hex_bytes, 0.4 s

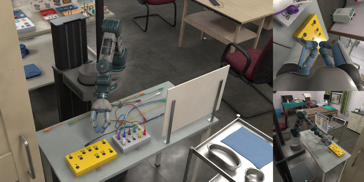R -133 1167 1220, -4 65 -76, -71 -55 -44, 11, tips 0 -15 156, 15 0 156, 0 15 156, -16 0 156. Base. Camera 1289, 3 60 80, 100 -5 0

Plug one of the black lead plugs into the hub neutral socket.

71C5E28F788B8A6789EF98007F17FE80A8007FC8007FF80980F8007FC800800800
